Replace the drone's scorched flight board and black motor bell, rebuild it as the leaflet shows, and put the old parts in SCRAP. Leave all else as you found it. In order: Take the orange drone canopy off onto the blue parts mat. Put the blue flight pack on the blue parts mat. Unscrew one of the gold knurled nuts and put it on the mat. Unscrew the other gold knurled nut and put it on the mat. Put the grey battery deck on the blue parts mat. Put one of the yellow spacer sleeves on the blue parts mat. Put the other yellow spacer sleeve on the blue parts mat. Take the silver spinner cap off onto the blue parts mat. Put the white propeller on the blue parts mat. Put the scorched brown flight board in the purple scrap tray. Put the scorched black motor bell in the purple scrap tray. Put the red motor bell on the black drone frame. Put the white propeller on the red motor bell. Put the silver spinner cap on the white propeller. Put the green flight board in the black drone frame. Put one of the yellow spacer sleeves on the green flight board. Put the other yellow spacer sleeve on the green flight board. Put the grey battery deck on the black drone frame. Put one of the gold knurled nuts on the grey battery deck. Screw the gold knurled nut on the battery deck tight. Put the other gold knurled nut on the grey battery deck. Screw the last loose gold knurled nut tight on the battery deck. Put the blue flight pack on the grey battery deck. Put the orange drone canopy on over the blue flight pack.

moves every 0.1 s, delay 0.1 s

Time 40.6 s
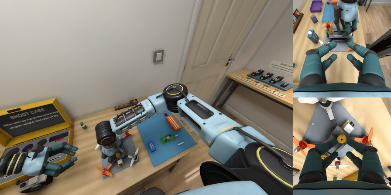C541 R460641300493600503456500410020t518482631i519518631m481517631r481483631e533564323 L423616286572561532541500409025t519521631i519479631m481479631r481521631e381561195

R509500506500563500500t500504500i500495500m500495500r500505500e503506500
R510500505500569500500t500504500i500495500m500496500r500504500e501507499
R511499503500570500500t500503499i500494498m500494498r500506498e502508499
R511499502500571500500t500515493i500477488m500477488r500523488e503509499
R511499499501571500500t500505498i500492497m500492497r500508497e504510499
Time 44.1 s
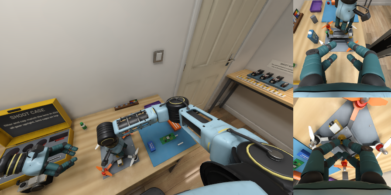C541 R464642303500600509401499512004t518489631i519508629m481506630r481493629e536578321 L423616287572562532541500409025t519521631i519479631m481479631r481521631e381562195

R491504496501427499500t500507497i500492497m500493497r500507497
R493504494501427499500i500493497m500494497r500506497
R494504492501427500500t500506497i500494498m500495497r500505497
R496504491501427500500
R498504490501427500500t500508497i500491497m500492496r500508496e496489502
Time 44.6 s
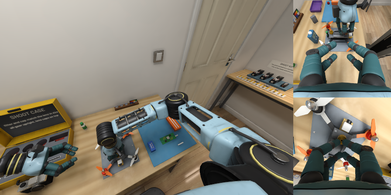C541 R460642301493600505444500417003t518488631i519508629m481506630r481494629e535573322 L423616287572561532541500409025t519521631i519479631m481479631r481521631e381561195

R501504489501427500500t500512495i500486494m500486493r500514493e497489502
R503504489500427500500t500516493i500481491m500481490r500518490e497490502
R505504490500427500500i500481490m500481489r500519490e498493501
R506503489500427501500t500512494i500488493m500483490r500517490e498494501
R509503489500427501500t500498502i500509504m500506502r500495502e499494501
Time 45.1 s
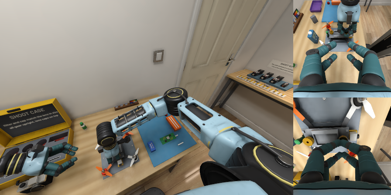C542 R460642296493600497548500412000t518491629i519502627m481505629r481494629e534568323 L423616286572562532541500409025t519521631i519479631m481479631r481521631e381561194

R511502491500427500500e499494501
R512503494499427499500e497494500
R513503497499427499500i500507503
R511501498499440499500t500499501i500508503
R508497499499464500500i500508504
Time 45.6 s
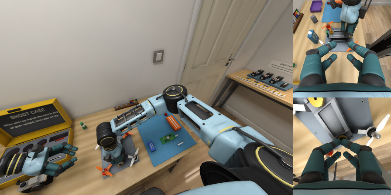C541 R464642294500600492600500501000t519490630i519506628m481510631r481490631e533565323 L423616287572561532541500409025t519521631i519479631m481479631r481521631e381561195

R505494499499484500500i500509504
Rt500499501i500508504 L502499499
Ri500503501
Rt500500499i500498499
Rt500501499
Ri500497499
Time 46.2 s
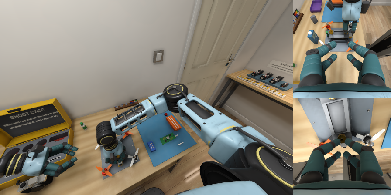C541 R465641294502600492597500523009t519489632i519514632m481511631r481490631e533564324 L423616286572562532541500409025t519521631i519479631m481479631r481521631e381561195

R500500500500513500500
R496500500500536500500
R493500500500557500500e501503500
R491499502500568500500
R492499504500571500500
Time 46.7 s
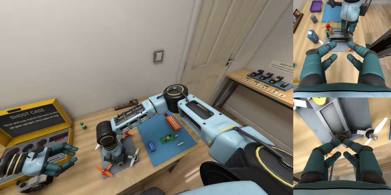C541 R464641294499600492599500489005t519490631i519511631m481511631r481490631e533565323 L423616286572562532541500409025t519521631i519479631m481479631r481521631e381561195

R493499506500572501500
R495500507500572501500
R496500508500572501500e501506499
R498500509500572500500e500505499
R500500510500572500500e501505499
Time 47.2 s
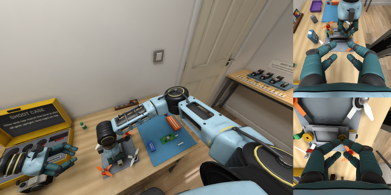C541 R460640297492600497536500407005t519490631i519511631m481511631r481490631e534567323 L423616286572562532541500409025t519521631i519479631m481479631r481521631e381561195

R503500510500571500500e503508499
R505499509500571501500e502509498
R508500508500572501500e502510498
R509499507500572501500e502510498
R510500505500572500500e501511497
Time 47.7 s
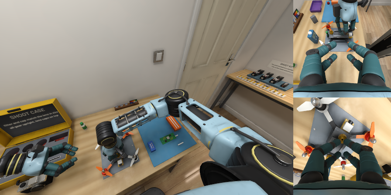C541 R461640301494600506434500425005t519490631i519511631m481511631r481490631e535571323 L423616286572562532541500409025t519521631i519479631m481479631r481521631e381561195

R511500503500571500500e501511497
R511500500500571500500
R512500498500572501500
R511499496500572501500
R510499494500572500500
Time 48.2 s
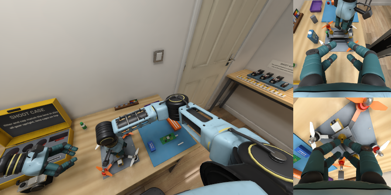C541 R465640302502600509403500524005t519490631i519511631m481511631r481490631e536576321 L423616286572561532541500409025t519521631i519479631m481479631r481521631e381561195

R509500492500572500500e501515494
R507500491500572500500
R505500490500571500500
R503500489500571500500
R500500489500571500500e502518490
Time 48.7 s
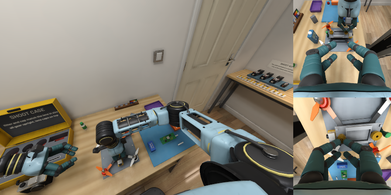C541 R469640299509600502477500597005t519490631i519511631m481511631r481490631e537583319 L423615286572561532541500409025t519521631i519479631m481479631r481521631e381561195

R498500490500572500500e502517490
R496499491500572500500e502517489
R495500492500572500500e502519488
R495502494501559500500e502519487
R497507496501535500500
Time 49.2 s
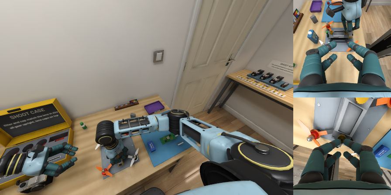C541 R467640295506600493576500566005t519490631i519511631m481511631r481490631e538592314 L423616286572561532541500409025t519521631i519479631m481479631r481521631e381561195

R501508499500501500500
R505506502500467501500
R508505506500443500500t500499501
R509505508500431499500e498482513
R507505510500428499500t499497502e497480513
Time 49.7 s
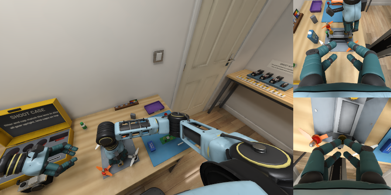C541 R467642295505600494574500568004t519491630i519512631m481511631r481490631e539593314 L423616287572561532541500409025t519521631i519479631m481479631r481521631e381562195

R506505511500427499500i500498499e497480512
R504505511500427499500e497481510
R502505511501427498500t499496502e496481509
R500504510501427498500t499495503e495482508
R498504510501427498500e494484506
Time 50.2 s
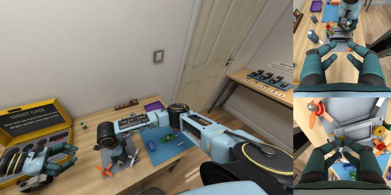C541 R468642300507600502475499597003t519492630i519511631m481511631r481490631e538584319 L423616287572561532541500409025t519521631i519479631m481479631r481521631e381561195

R496505509501427498500t499494503e495484506
R494505507501427498500t499494503e495484505
R493505505502427499500t499494503e495484505
R492505503502427499500t499493503i500499500
R492505501502427500500i500500501
